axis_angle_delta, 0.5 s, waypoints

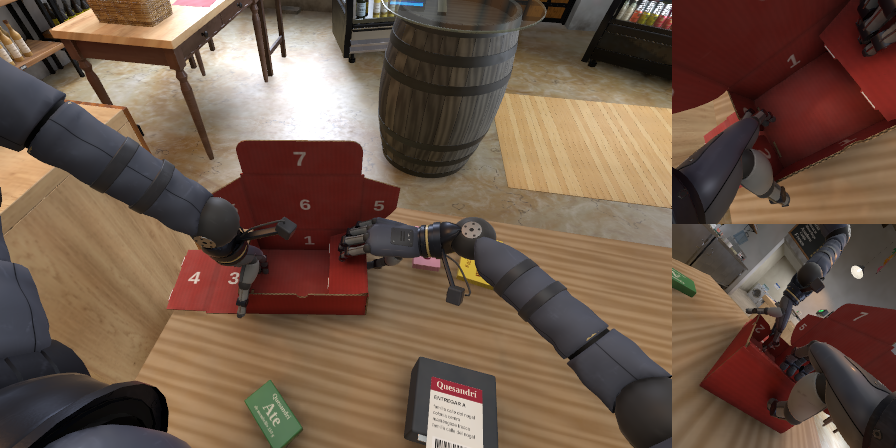R 487 111 866, 4 55 -83, -28 81 52, 46, tips 16 17 124, 21 79 126, 4 77 125, -13 75 122, -28 75 109. L 355 274 840, -44 -24 -87, -80 -35 49, 96, tips -7 -4 123, 22 -129 107, 5 -130 105, -13 -131 104, -31 -125 84. Base. Head 20 50. Camera 120 23 1423, 61 22 -76, 34 -94 0

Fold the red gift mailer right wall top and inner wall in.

right position: 0.2 0.1 -1.6; rotation: -0.71 -0.68 -0.18 19.2; gripper: 2.4; thumb: 0.1 0.9 -0.1; index: 0.0 -0.3 0.0; middle: 0.0 -0.3 -0.1; ring: 0.0 -0.1 0.0; little: 0.0 -0.2 0.0
left position: -0.5 0.1 -1.0; rotation: -0.56 0.83 0.01 3.5; gripper: 9.0; thumb: -0.5 -1.4 -0.1; index: 0.0 0.0 0.0; middle: -0.1 0.0 0.1; ring: 0.5 0.4 0.2; little: 0.0 -0.1 0.0
base: 0.0 0.0 0.0
